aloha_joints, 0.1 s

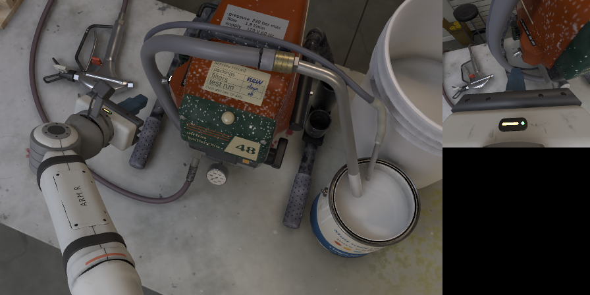R joints -8 36 79 -59 55 -84, 769 -55 240, 44 -65 -62, -82 -57 1, 0. Torso joints 479. Camera 366 -51 1027, 31 -13 -94, -38 -92 0
[-0.146, 0.624, 1.384, -1.038, 0.958, -1.475, 0.00, 0.479]

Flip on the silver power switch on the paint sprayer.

[-0.124, 0.673, 1.300, -1.024, 0.961, -1.514, 0.00, 0.479]
